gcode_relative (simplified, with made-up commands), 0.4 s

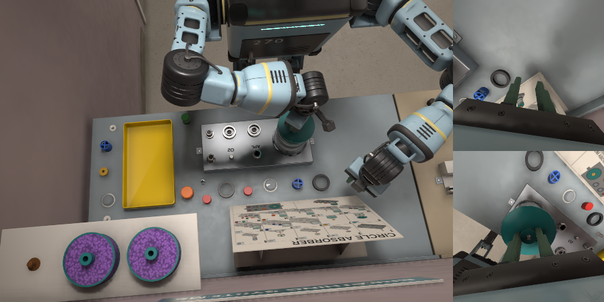R 361 12 183, 1 0 -100, 77 -64 0, 30. L 540 184 92, 0 0 -100, 77 64 0, 31. Base. Camera 736 -205 1133, -31 0 -95, 7 100 -2

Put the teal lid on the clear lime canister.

T1 G91 G1 X-0.2 Y0.1 Z-8.4 A0.0 B0.0 C0.0 S22.2
